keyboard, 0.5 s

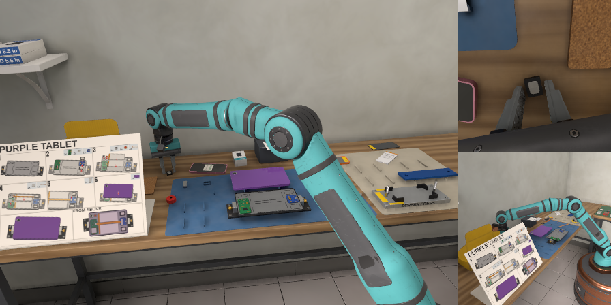R -270 600 1124, 0 100 0, -96 0 -28, 29. Base. Camera 614, -2 43 90, 100 5 0

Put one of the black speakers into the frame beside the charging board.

> d1 r4 x12
